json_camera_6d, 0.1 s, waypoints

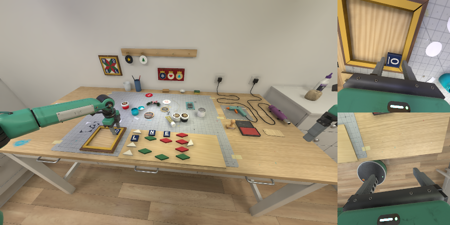R 536 86 381, 0 79 61, 100 2 -3, 110. L -338 111 725, 0 79 61, 10 -61 79, 49. Base. Camera 563, 0 -79 -61
{"right": {"position": [0.536, 0.086, 0.381], "rotation": [0.033, -0.607, 0.794, 0.999, 0.017, -0.029], "gripper": 0.110}, "left": {"position": [-0.338, 0.111, 0.725], "rotation": [-0.995, -0.063, 0.074, 0.097, -0.608, 0.788], "gripper": 0.049}, "base": [0.000, 0.000, 0.000]}

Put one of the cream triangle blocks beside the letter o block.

{"right": {"position": [0.537, 0.086, 0.381], "rotation": [0.034, -0.609, 0.792, 0.999, 0.020, -0.027], "gripper": 0.110}, "left": {"position": [-0.334, 0.101, 0.711], "rotation": [-0.995, -0.062, 0.075, 0.097, -0.609, 0.787], "gripper": 0.037}, "base": [0.000, 0.000, 0.000]}
